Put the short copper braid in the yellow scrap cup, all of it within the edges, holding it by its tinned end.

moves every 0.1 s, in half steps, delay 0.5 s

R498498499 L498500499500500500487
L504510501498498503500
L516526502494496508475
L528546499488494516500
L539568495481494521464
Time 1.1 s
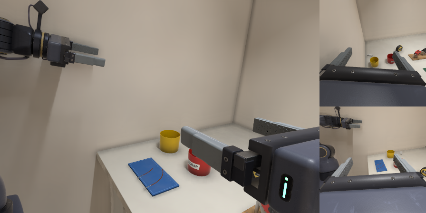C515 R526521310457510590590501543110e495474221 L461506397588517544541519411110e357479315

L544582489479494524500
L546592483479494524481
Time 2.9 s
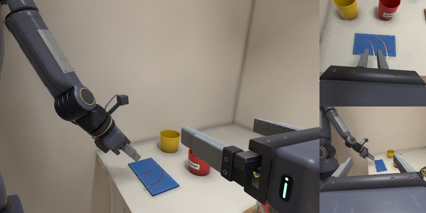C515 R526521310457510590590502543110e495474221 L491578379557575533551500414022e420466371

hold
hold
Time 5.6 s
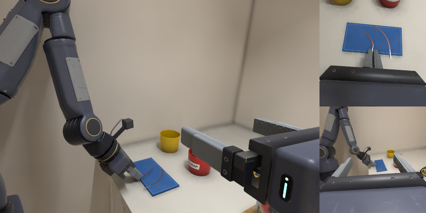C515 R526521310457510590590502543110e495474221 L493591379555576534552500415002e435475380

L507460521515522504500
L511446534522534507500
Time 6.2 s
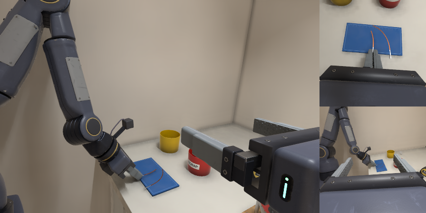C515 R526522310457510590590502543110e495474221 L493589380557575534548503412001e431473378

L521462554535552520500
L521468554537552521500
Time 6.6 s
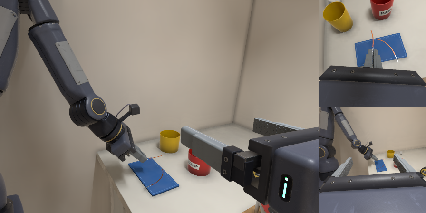C515 R526521310457510590590502543110e495474221 L497578389560574531519525405001e421467372

L523474556537550524500
L521480554534548524500
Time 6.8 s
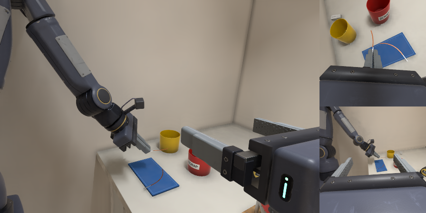C515 R526521310457510590590502543110e495474221 L499574395561574529498538407001e419466370

L521480554536548525500
L522482553538548527500
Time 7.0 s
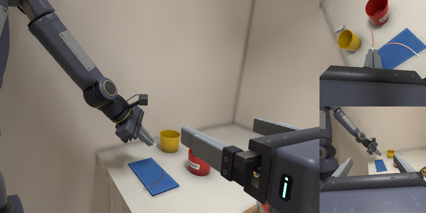C515 R526521310457510590590502543110e495474221 L502571400560575527479548415001e421465368

L522482553538548529500
L522484553538546529500
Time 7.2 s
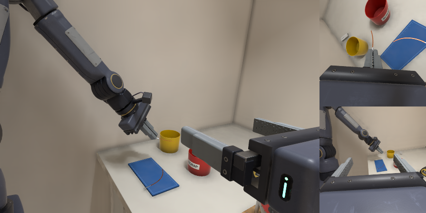C515 R526521310457510590590502543110e495474221 L504568406559576527460556427001e423465367

L522484553538544529500e534514511
L520486549535540530500
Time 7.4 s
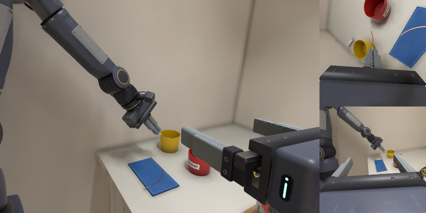C515 R526521310457510590590502543110e495474221 L507566412557578526444560442001e426466367

L520488543532534527500
L517492533527528521500
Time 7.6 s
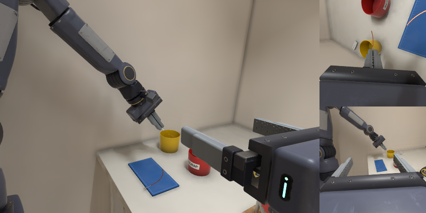C515 R526521310457510590590502543110e495474221 L509564417554580527430560462001e430466367

L512494524519520515500
L504496511509510507500
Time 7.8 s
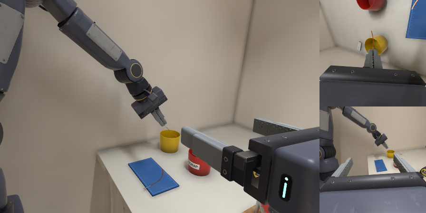C515 R526521310457510590590502543110e495474221 L512563422550582530419556482001e433468368

L500496503
hold
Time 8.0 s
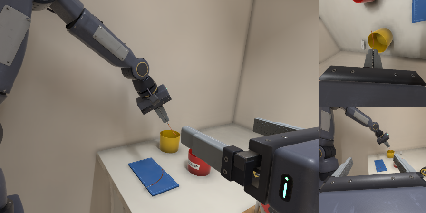C515 R526521311457510590590502543110e495474221 L514562427545583533412548500001e437469369

L498498499500500500500
L498502499
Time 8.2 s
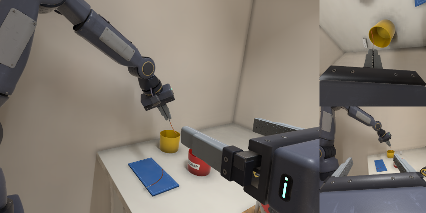C515 R526522310457510590590502543110e495474221 L516561431543583536410541512001e439470369

L500518500502500501500
L501538498
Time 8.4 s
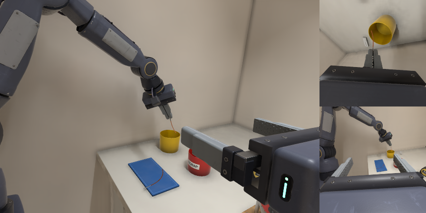C515 R526521310457510590590502543110e495474221 L516561432542583537409539516001e439470369

L500554500502500501500
L498558499
L498554499
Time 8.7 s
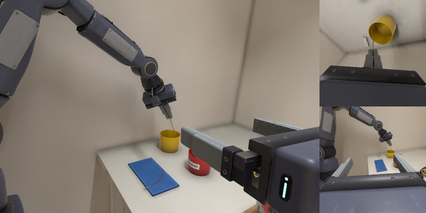C515 R526521310457510590590502543110e495474221 L516561432542583537409539516001e440470369

L498542499
L498530499
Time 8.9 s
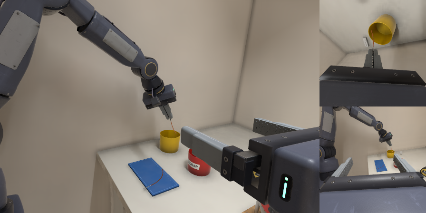C515 R526521310457510590590502543110e495474221 L517563432541583538409538516001e442471369

L497520500
hold
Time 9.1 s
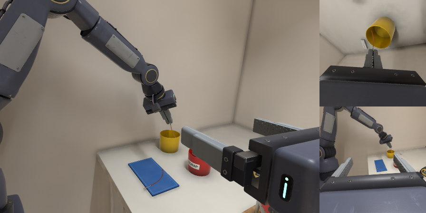C515 R526521310457510590590502543110e495474221 L517569432541583538409538517001e445473370

hold
hold
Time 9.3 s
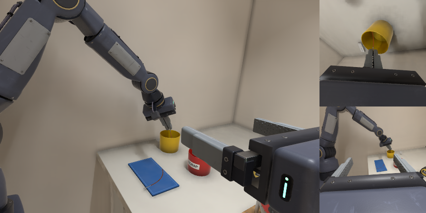C515 R526521310457510590590502543110e495474221 L517575432541583538409538517001e447475372

L498498499
hold
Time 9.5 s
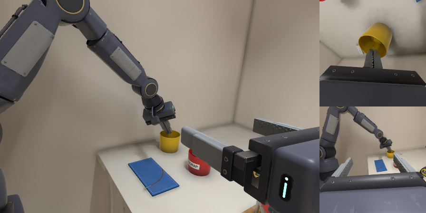C515 R526521310457510590590502543110e495474221 L517578432541583538409538517001e448476372

hold
L500498497
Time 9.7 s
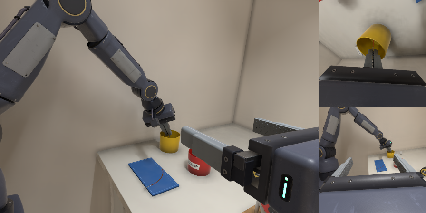C515 R526521310457510590590502543110e495474221 L517578432541583538409538517001e448476372

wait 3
L498498499500500500510
hold
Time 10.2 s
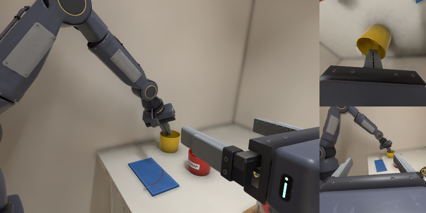C515 R526521310457510590590502543110e495474221 L517578432541583538409538517001e448476372

hold
hold
hold
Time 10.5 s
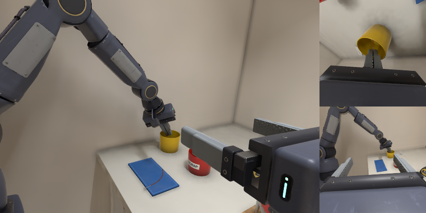C515 R526521310457510590590502543110e495474221 L517578432541583538409538517001e448476372

hold
L495488496
L491468493
L484444488
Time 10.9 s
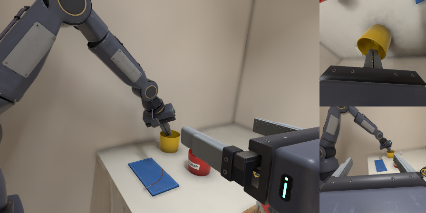C515 R526521310457510590590502543110e495474221 L517578432541583538409538517011e448476372

L479424481
L476414476500500500540
